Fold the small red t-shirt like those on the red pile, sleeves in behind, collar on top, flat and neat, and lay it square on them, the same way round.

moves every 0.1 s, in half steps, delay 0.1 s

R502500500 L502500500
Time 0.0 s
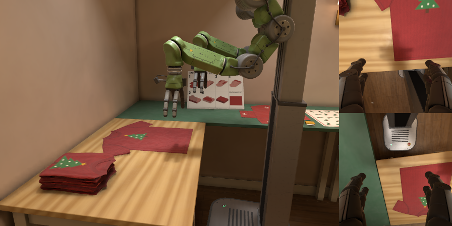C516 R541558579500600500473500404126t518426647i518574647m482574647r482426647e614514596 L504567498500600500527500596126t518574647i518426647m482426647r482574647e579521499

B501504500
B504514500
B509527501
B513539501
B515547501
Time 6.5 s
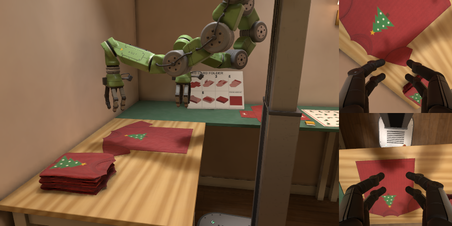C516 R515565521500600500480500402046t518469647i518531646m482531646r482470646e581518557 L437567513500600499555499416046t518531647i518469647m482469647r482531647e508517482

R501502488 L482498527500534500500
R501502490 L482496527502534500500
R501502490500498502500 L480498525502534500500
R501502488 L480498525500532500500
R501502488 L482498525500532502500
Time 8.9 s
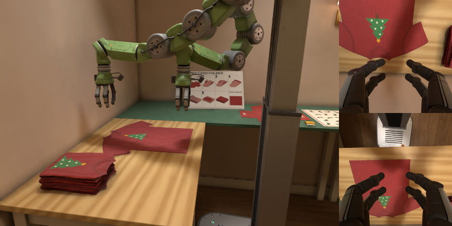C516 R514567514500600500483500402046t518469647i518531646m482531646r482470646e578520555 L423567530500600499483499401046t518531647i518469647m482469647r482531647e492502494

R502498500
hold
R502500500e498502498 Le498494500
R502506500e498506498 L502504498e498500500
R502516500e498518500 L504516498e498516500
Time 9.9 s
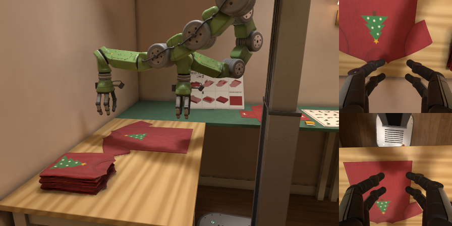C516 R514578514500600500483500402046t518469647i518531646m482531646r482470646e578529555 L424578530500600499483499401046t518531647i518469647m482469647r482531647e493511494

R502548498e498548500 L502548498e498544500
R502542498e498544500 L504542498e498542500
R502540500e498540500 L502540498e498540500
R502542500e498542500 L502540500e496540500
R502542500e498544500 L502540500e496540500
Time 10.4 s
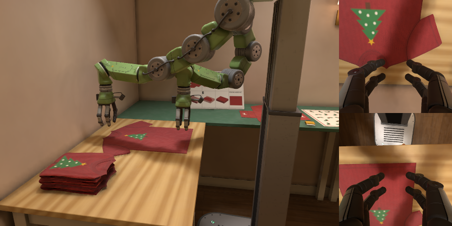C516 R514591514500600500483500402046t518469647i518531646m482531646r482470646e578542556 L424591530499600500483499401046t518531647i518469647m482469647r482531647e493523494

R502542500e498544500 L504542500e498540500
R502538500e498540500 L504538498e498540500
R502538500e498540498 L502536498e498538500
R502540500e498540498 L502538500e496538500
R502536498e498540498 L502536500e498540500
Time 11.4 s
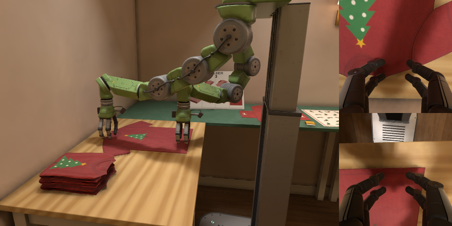C516 R514606514499600500483500402046t518469647i518531646m482531646r482470646e578560555 L424606530499600500483499401046t518531647i518469647m482469647r482531647e493542494

hold
R500504498 L502504500
R500510498 L504508500
R502514498498498500500 L504512498
R502514500 L504514498
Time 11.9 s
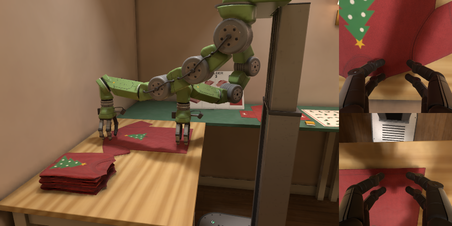C516 R514608514500600500483500401046t518469647i518531646m482531646r482470646e577560555 L424608530499600499483499401046t518531647i518469647m482469647r482531647e493542494

R502512500500500500500 L504512498502502498500
R500510498 L504510498
R500510498 L504508498500500500500
R502508498 L504508498
R502506500 L504506498
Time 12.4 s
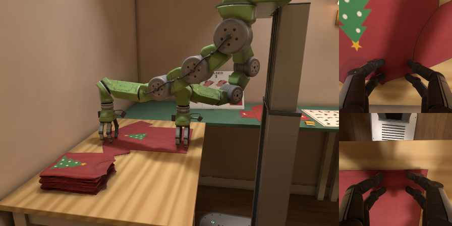C516 R514611514500600500483500401046t518469647i518531646m482531646r482470646e578562555 L424611529500600500483500402046t518531647i518469647m482469647r482531647e493542494

R502506500 L502504498
R502506500 L502502500
L502502500
R502502498 L504502500
hold
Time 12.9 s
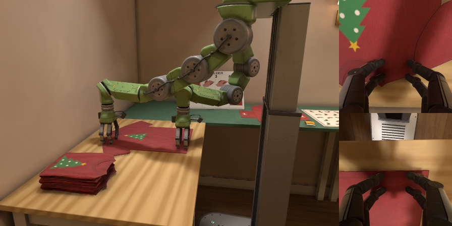C516 R514612514500600500483500401046t518469647i518531646m482531646r482470646e578562556 L424612529500600500483500402046t518531647i518469647m482469647r482531647e493542494

R502502500
hold
R502502500500500498500
hold
hold
R502504500r500499500 L502504498
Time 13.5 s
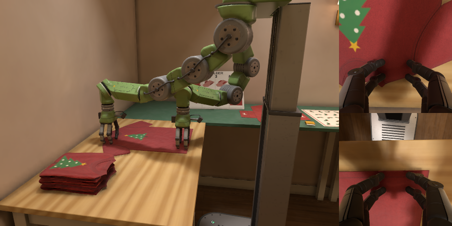C516 R514612514501600500483500401046t518469646i518531646m482531646r482470646e577562555 L425612529500600500483500402046t518531647i518469647m482469647r482531647e493542494

R502506500r500499500 L502506498
R502506500r500499501 Li500499500m500499500
hold
Rr500499501
Ri500501501m500501501
Lt500499500
hold
Ri500502501
hold
Rt500503500i500497500m500497500r500502500 Lt500497500i500502500m500502500r500497500
R502506500500500500500t500505500i500495500m500495500r500505500 Lt500495500i500504500m500504500r500495500
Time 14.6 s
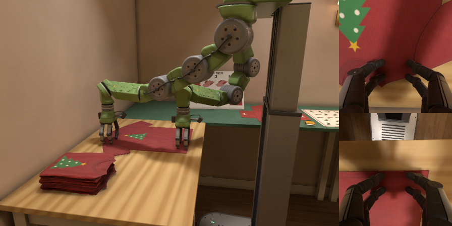C516 R514612514500600500483500401046t518469646i518530647m482530647r482469647e577562555 L424613529500600500483500402045t518531646i518469646m482469646r482531647e493542494

Ri500494500
Rt500505500m500495500r500505500 Lt500495500i500505500m500505500r500495500
Rt500505500i500494500m500495500r500505500 Lt500495500i500504500m500504500r500495500
Rt500505500i500495500m500495500r500505500 Lt500495500i500504500m500504500r500495500
Rt500505500i500495500m500495500r500505500 Lt500495500i500504500m500504500r500495500
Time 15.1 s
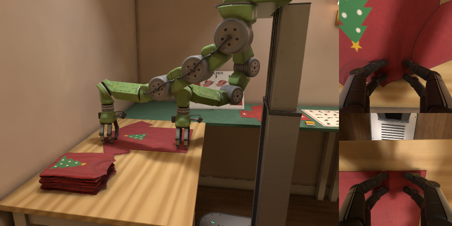C516 R514612514500600499483499401033t518476647i518524647m482525647r482475646e578562555 L424613530500600500483500402034t518524647i518474646m482474646r482525647e492542494

Rt500505500i500495500m500495500r500505500 Lt500495500i500504500m500504500r500495500
Rt500505500i500495500m500495500r500504500 Lt500495500i500504500m500504500r500495500
Rt500505500i500495500m500495500r500504500 Lt500495500i500504500m500504500r500495500
Rt500505500i500495500m500495500r500504500 Lt500495500i500504500m500504500r500495500
Rt500505500i500495500m500495500r500504500 Lt500495500i500504500m500504500r500495500
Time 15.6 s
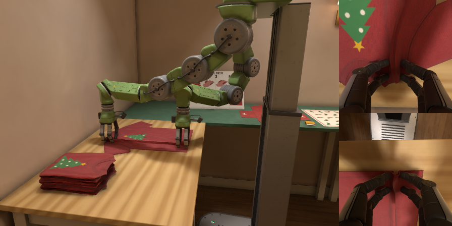C516 R514613514500600500483500401019t518482646i518517646m482518646r482481646e578562555 L424613530500600500483500402022t518517646i518479646m482479646r482518646e492542494

Rt500505500i500495500m500495500r500504500 Lt500495500i500504500m500504500r500496500
Rt500504500i500495500m500495500r500504500 Lt500495500i500504500m500504500r500496500
Rt500504500i500495500m500495500r500504500 Lt500496500i500504500r500496500
Rt500504500i500495500m500495500r500504500 Lt500496500i500504500m500504500r500496500
Rt500504500i500495500m500495500 Lt500496500r500496500
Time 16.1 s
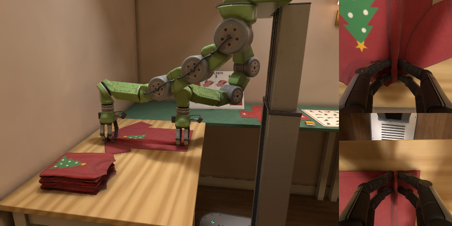C516 R514613514500600500483500401006t518489646i518511646m482511646r482486646e578562555 L424613530500600500483500402010t518510646i518484646m482483646r482512646e492542494

Rt500505500i500495500m500495500r500504501 Lt500496500i500504500m500504500r500496500
Rt500505500i500495500m500495500 Lt500496500r500496500
Rt500501500i500499500m500495500r500504501 Lt500496500i500504500m500504500r500495500
Rt500500499i500499499m500494499r500506499 Lt500495500i500504500m500504500r500495500
Rm500493499r500507499 Lt500495500i500505500m500504500r500495500
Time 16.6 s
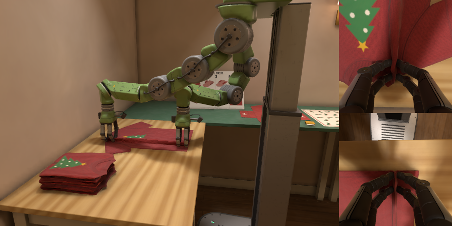C516 R514612514500600499483499401003t518490648i518510648m482508648r482489648e577562555 L424612530500600500483500402003t518506647i518486647m482487646r482507647e492542494

Rt500507497i500491496m500491496r500509496 Lt500499500m500505500r500494500
Rt500517492i500477488m500477487r500523488 Lt500500499i500501499m500506499r500493499
Rt500526486i500465478m500465476r500535477 Lm500507499r500494499
Rt500527484i500462475m500462473r500538475 Lt500492497i500509496m500509496r500490495
Rr500538475 Lt500482491i500524489m500524488r500476486
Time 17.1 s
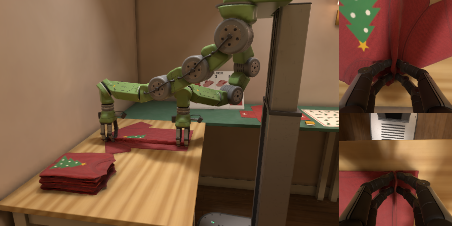C516 R514612514500600500483499401000t518492646i518508646m482507647r482490647e578562555 L424612529500600500483500402003t518506647i518486647m482487648r482506648e492542494

Lt500474485i500536480m500536478r500464475
Lt500472482i500539476m500539475r500461471
hold
Lr500462472
hold
hold
hold
hold
hold
hold
hold
Ri500463475
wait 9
R502502500 L504502498
R502492500e500484500 L504490498e500486500
R502474500e500468500 L502472498e498468500
R502456500e500458500 L502454500e498458500
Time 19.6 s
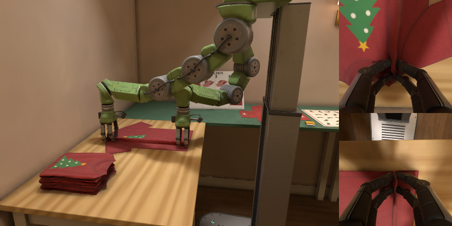C516 R514611514500600500483500401000t518492646i518508646m482507647r482490647e578559555 L425611529500600500483500402000t519503647i518487646m482487647r482505647e493539494

R504448500e498456500 L504446498e500458500
R504450498e498456498 L504448498e498456500
R502456498e498458498 L502454498e496454500
R500458500e498458498 L502458500e496454500
R500460500e498458500 L502460500e498454500
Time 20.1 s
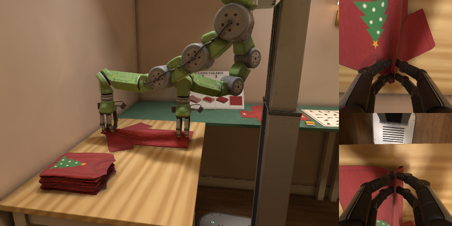C516 R514598514500600500483500401000t518492646i518508646m482507647r482490647e578547555 L425598529500600500483500401000t519503647i518487646m482487647r482505647e493528494

R502458500e498458500 L502458500e498454500
R502458498e498458500 L502458498e498456500
R502468498e498462500 L502466498e496456500
R502484500e500476500 L502480498e496466500
hold
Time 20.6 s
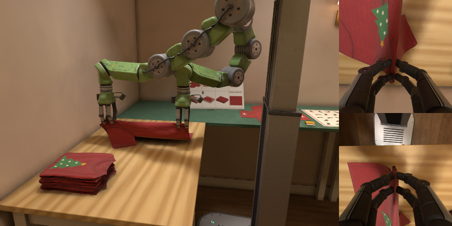C516 R514588514500600500483500401000t518492646i518508646m482507647r482490647e578537556 L424588529500600500483500402000t519503647i518487646m482487647r482505647e493518494

hold
hold
hold
hold
hold
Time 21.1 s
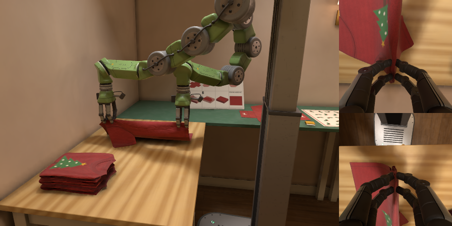C516 R514588514500600500483500401000t518492646i518508646m482507647r482490647e578537556 L424588529500600500483500402000t519503647i518487646m482487647r482505647e493518494

R502498498
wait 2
R502498500
R502496500502500500500 L504498498502500500500
R502494500 L504496498
R504494500502500500500 L502492498
R504492500 L502490498502498500500
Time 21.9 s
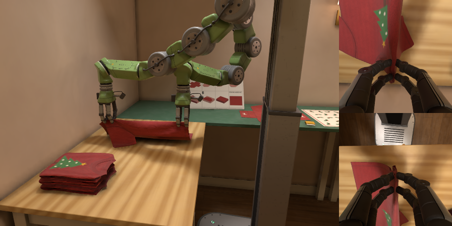C516 R514588514500600501483501401000t518492646i518508646m482507647r482490647e577537555 L425588529500600501483501402000t519503647i518487646m482487647r482505647e493518494

R502490502502498500500 L502490496504498500500
R502490504504498500500 L500488494504498498500
R504488504504496498500 L501486492504496498500
R504486506504494498500 L501484490504494500500
R501484508504494500500 L501484488504494500500
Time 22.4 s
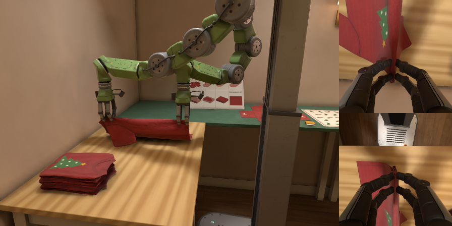C516 R514585515501600503486503401000t518492646i518508646m482507647r482490647e577536555 L424585528501600504486504401000t519503647i518487646m482487647r482505647e493519492

R503484510506494500500 L499482488504494500500
R503482512506492498500 L501482488506492498500
R499480514506490498500 L499480486506490498500
R497480518508490501500 L495478484506490498500
R497480520508490501500 L495478484506488500500
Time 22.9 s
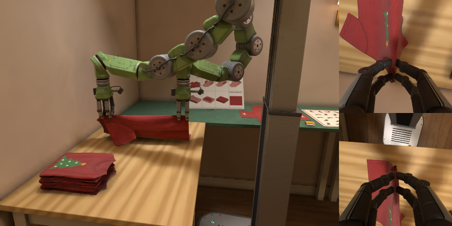C516 R514580518501600508493508401000t518492646i518508646m482507647r482490647e577533555 L424581525501600509493509401000t519503647i518487647m482487647r482505647e494521489

R496478522506488498500 L493476483506488500500
R494476526508486499500 L493476481506486498500
R492476528508486501500 L493474481508486499500
R490476529508484501500 L491474479508484501500
R488474531508482501500 L491474479508484501500
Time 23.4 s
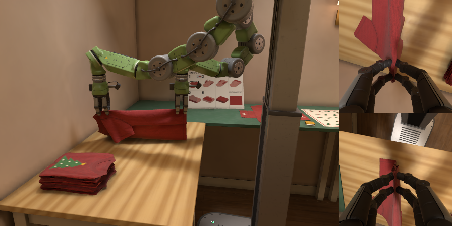C516 R512574525499599515505515401000t518492646i518508646m482507647r482490647e577528555 L421574520500599515505515401000t519503647i518487647m482487647r482505647e494521485

R486474533508482501500 L492474477508482501500
R486472535508482503500 L492472475508480501500
R483472537510480503500e498492500 L494472477508480501500
R479472539510480503500e494500498 L494470477508480503500
R477472539508480503500e492502497 L494472477508480503500
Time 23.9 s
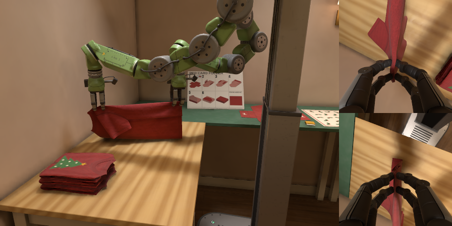C516 R506567536494597522524523406000t518492646i518508646m482507647r482490647e577524556 L418567514494597523524523406000t518503647i518487647m482487647r482504647e494522479

R475472538508480503500e492498497 L494472477508480503500e501500490
R475472536510480503500e490498497 L495472480508482503500e501506486
R473472538510482503500e490498497 L495470480508482503500e501508486
R471470538508482503500e488502497 L495470480506480502500
R471470538508480505500e486502497 L495470482506480502500
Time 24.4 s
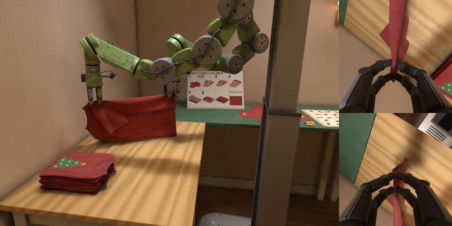C516 R499560546489596527538529412000t519492646i518508646m482507647r482490647e575523555 L416560509488595528538530413000t518503647i518487647m482487647r482504647e495523476

R469472536508480505500 L495470482508480503500
R467470536508480505500 L497470484508480505500
R465470536508480505500 L499472486506480504500
R465472538508480505500e480508499 L499472486506480504500e502498496
R465472538508480507500 L499470486506480504500e509500493
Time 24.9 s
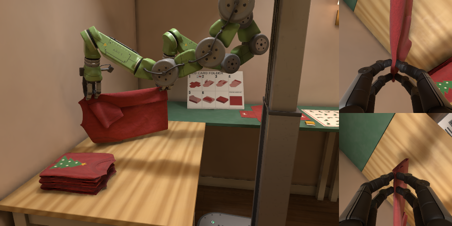C516 R489552555480593530553536423000t519492646i518508646m482507647r482490647e571523555 L414553505480593530552536423000t518503647i518487647m482487647r482504647e497524473

R463470536506480506500 L499472486506480504500e507500492
R461472535506480504500 L501472486506480504500e506502494
R459472535506480504500 L503472488506480504500e506504494
R460474533506482506500 L503474490506480504500
R460474533506482506500 L503474490504482504500
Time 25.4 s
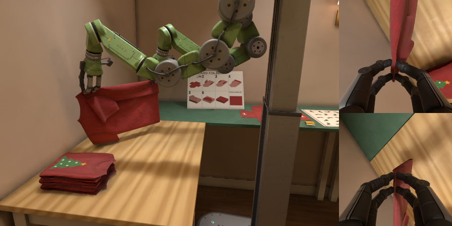C516 R478545565471591530564542436000t519492646i518507646m482507647r482490647e565523555 L414545501470590531564543436000t518503647i518487647m482487647r482504647e499525471

R460474531506480504500 L505474490504482504500
R460474531504480504500 L507476490504480502500
R460476529502480506500 L507476492504480502500
R458478529502480506500 L506476494502480504500
R458478529504480504500 L508478495502480504500
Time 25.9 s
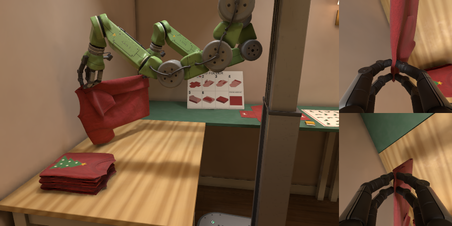C516 R464538574461588526574547451000t519492646i518507646m482507647r482490647e556521557 L414538498461588527573547451000t518503647i518487647m482487647r482504647e502525471

R458478527504480504500 L510480495502480502500
R458480525502480504500 L510480497502480502500
R458480525502482504500 L508480497502482502500
R460482521502482504500 L508482497500482502500
R463484519500484502500 L508484499500484502500
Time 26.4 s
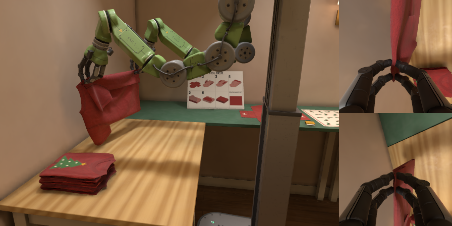C516 R453534580456587521579549464000t519492646i518507646m482507647r482490647e548519560 L416534497455587521579550464000t517503647i518487647m482487647r482504647e504525472

R465486518500484502500 L508484501500484502500
R467484516500484502500 L508486503500486500500
R469488516500486502500 L508488503500486500500
R471488514500488502500 L506490502500488500500
R473492512500490500500 L506492502500490500500
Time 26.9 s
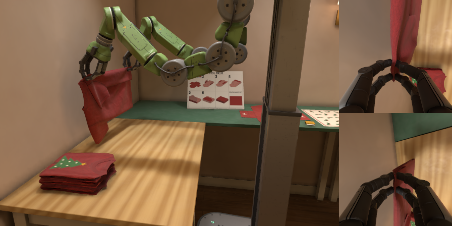C516 R443530584452587514583550475000t519492646i518507646m482507647r482490647e540515564 L417530497452587515583550475000t517503647i518487647m482487647r482504647e505525474

R475492510500490500500 L506494500500490500500
R477494508500492502500 L506494500500490500500
R481496507502492502500 L504496502500492500500
R485498507 L504498502500494500500
R487496507500494502500 L504498502500494500500
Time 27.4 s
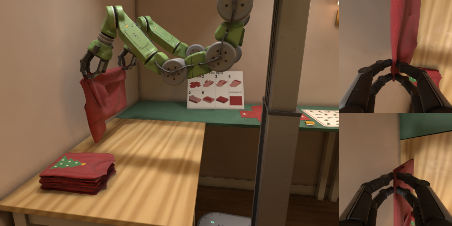C516 R436529587452587511585550482000t519492646i518508646m482507647r482490647e534512567 L417530498451587511585550482000t517503647i518487647m482487647r482504647e506524475

R490498505
R494498504500496500500 L504498500500496500500
R496498500
R498498500
L502498500
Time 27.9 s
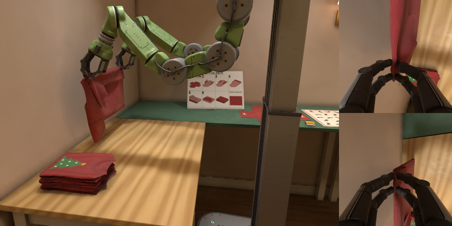C516 R433529588451587509586550485000t519493646i518508646m482507647r482490647e531510568 L418530498451587509585550485000t517503647i518487647m482487647r482504647e506524476

hold
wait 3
R504500498500498500500
hold
R502498500
hold
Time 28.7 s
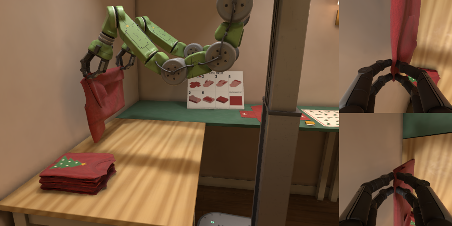C516 R433530588451587508586550485000t519493646i518508646m482507647r482490647e531510568 L418530498451587509585550485000t517503647i518487647m482487647r482504647e506524476

hold
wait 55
R504500498 L504500498
R506502498 L506502498
R510504499 L508504499
R512506499 L512506497
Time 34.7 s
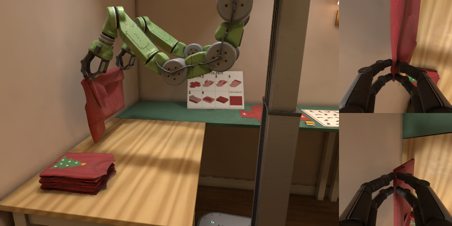C516 R433530588451587508586550486000t519493646i518508647m482507647r482490647e531511568 L418530498451587509585550485000t517503647i518487647m482487647r482504647e506524476

R516510497 L516510497
R518512497 L518514497
R522516496 L522516496
R524520496 L524518496500498498500
R528524496500500498500 L528522496
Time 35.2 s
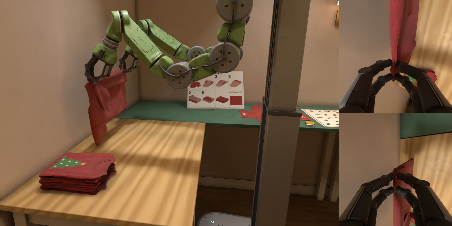C516 R438534587451587509586550486000t519493646i518508647m482507647r482490647e537515567 L423535497451587509586549485000t517503647i518487647m482487647r482504647e512528475

R530526494 L532526494
R534530494 L534530494
R539532493500500498500e518512497 L537532493500500498500e531530492
R539532493 L539534493
R539536493 L539534493
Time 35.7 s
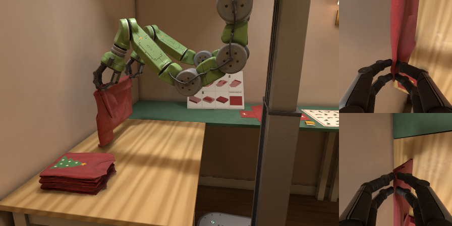C516 R446542586453588509586548485000t519493646i518508647m482507647r482490647e543519565 L431542496452587509586549486000t517503647i518487647m482487647r482504647e519534473

R541536493498500498500 L539534493500500498500
R541534493 L539534493
R539534493 L539536493498500498500
R539536493500500498500 L539534493
R538536495 L539534493500500498500
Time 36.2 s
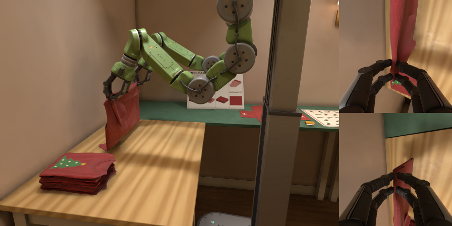C516 R457552584453588508587547485000t519493646i518508647m482507647r482490647e556527563 L442553494453588508587547485000t517503647i518487647m482487647r482504647e532541469

R539534493500500498500 L539534493
R541534493 L539536493
R539534493 L541536493500500498500
R539536493500500498500 L541534493
R539536493 L539534493
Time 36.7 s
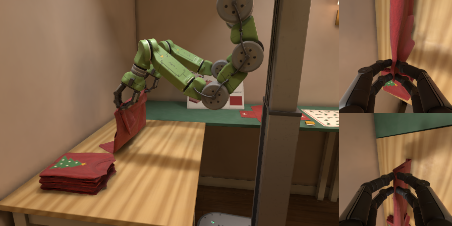C516 R466561582454588508587547485000t519493646i518508647m482507647r482490647e565531561 L451561493454589508587546485000t517503647i518487647m482487647r482504647e542544466

R539534493 L539534493
R539534493498500498500 L539534493500500498500
R540536495 L539536493
R538534495 L539536493500498498500
R539534493 L539536493
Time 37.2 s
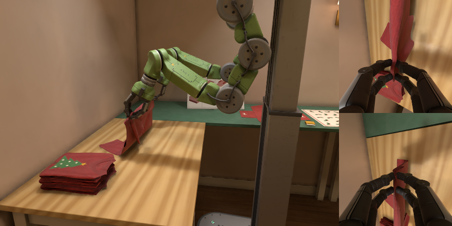C516 R477571581456589508588545484000t519493646i518508647m482507647r482490647e576534558 L461571491456589508588545485000t517503647i518487647m482487647r482504647e554547462

R539534493500500498500 L539534493500500498500
R539536493 L539534493
R539536493 L539534493
R539536493500500498500 L539534493
R539534493 L539534493500500498500
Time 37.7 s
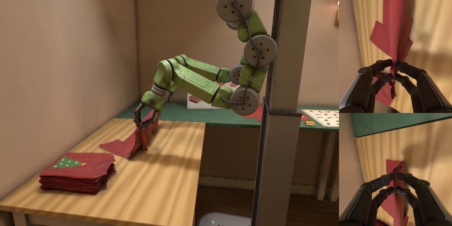C516 R487581579457590508588544484000t519493646i518508647m482507647r482490647e587537556 L471581489456590508588544485000t517503647i518487647m482487647r482504647e566547457

R541534493 L539536493
R539534493 L539536493
R539536493500498498500 L538534495
R539536493 L539536493500500498500
R539534493500500498500 L539536493
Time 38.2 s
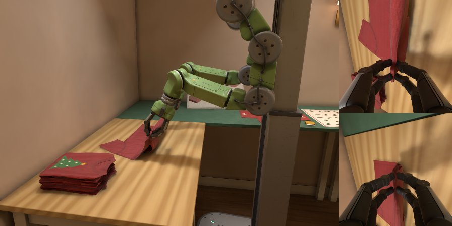C516 R497590577458590507589543485000t519493646i518508647m482507647r482490647e597537553 L482590487458590508589543485000t517503647i518487647m482487647r482504647e577546452

R539536493 L538534495
R536534495 L539536493
R538536495500500498500 L537536493498500498500
R539536493 L539536493
R537536493 L539534493
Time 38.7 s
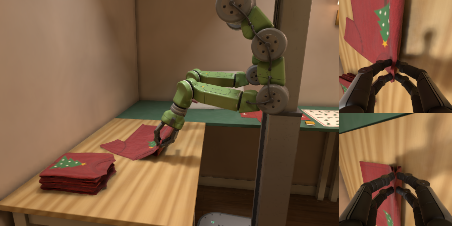C516 R508601575459591507590542485000t519493646i518508647m482507647r482490647e608536550 L493601486459591507590542484000t517503647i518487647m482487647r482504647e586542445

R537534493 L537534493
R536532495500500498500 L534534494500500498500
R534528494 L534528494
R530522494 L530520494
R526514496 L528514496
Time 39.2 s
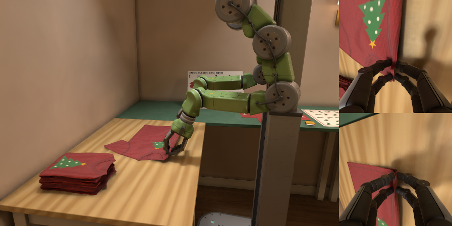C516 R517609574460591507590541485000t519493646i518508647m482507647r482490647e613535547 L501609484460591507590541484000t517503647i518487647m482487647r482504647e590540439

R524510496498500498500 L524510496500498498500
R520506495 L520506495
R516504497 L516504497
R514502499 L514502499
R510502499 L510502499
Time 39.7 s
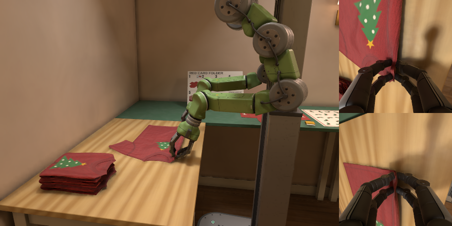C516 R523611572461592507590540484000t519493646i518508647m482507647r482490647e617534545 L507611483460592507590540485000t517503647i518487647m482487647r482504647e592537434

R506502498 L506502498
R504502500 L504500500
L502500500
hold
hold
